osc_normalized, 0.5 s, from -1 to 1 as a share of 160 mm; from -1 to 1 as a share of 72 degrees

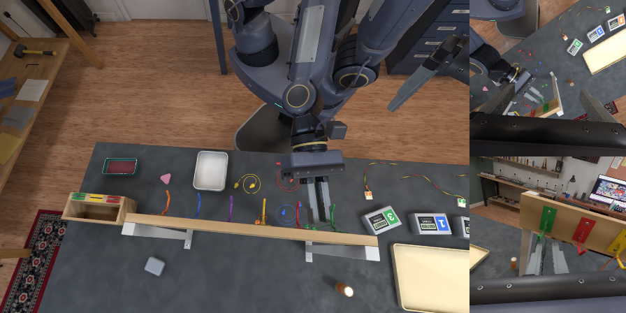R 476 354 1127, 66 71 -26, 75 -59 30, 14. L 349 379 1321, 0 0 -100, 0 100 0, 110. Camera 599 292 1570, -23 -29 -93, -67 74 -6

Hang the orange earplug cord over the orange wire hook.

[-0.147, -0.207, 0.031, 0.012, 0.006, -0.006, 0.75, -0.001, -0.003, 0.001, 0.000, 0.000, 0.000, -1.00]
